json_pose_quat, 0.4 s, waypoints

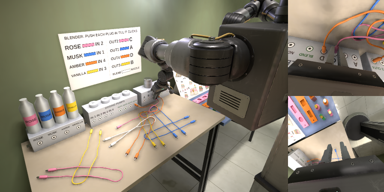R 374 -169 249, 0 0 -100, -100 -2 0, 26. L 662 82 50, 42 10 -90, -23 97 0, 11. Camera -246 603 590, 81 -38 -45, -44 -90 -2
{"right": {"position": [0.374, -0.169, 0.249], "rotation": [0.001, 0.716, -0.699, -0.001], "gripper": 0.026}, "left": {"position": [0.662, 0.082, 0.050], "rotation": [0.218, -0.112, 0.969, 0.025], "gripper": 0.011}}

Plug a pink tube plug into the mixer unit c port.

{"right": {"position": [0.374, -0.169, 0.248]}, "left": {"position": [0.666, 0.083, 0.050], "rotation": [0.219, -0.112, 0.969, 0.025], "gripper": 0.000}}
